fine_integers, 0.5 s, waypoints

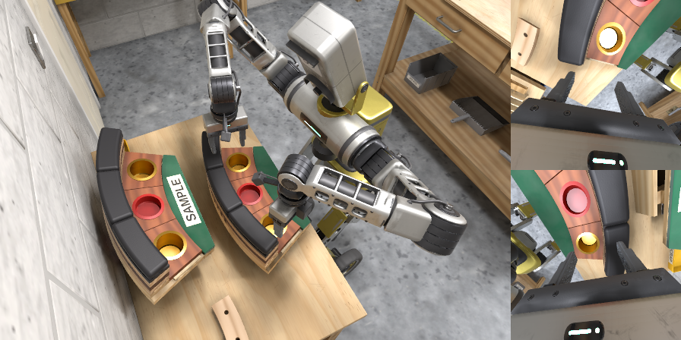R 340 -99 214, 0 0 -100, 96 -27 0, 74. L 341 193 213, -1 0 -100, -96 -28 1, 74. Base. Camera 657 519 1052, -32 -49 -81, -83 56 0
33986,-9865,21353,-25064,-18901,-34,7400,34121,19322,21304,25082,-18832,-74,7400,0,0,0

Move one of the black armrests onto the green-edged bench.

33947,-9896,21362,-25071,-18909,-33,7400,34082,19386,21320,25091,-18836,-47,7400,4480,-373,-1434
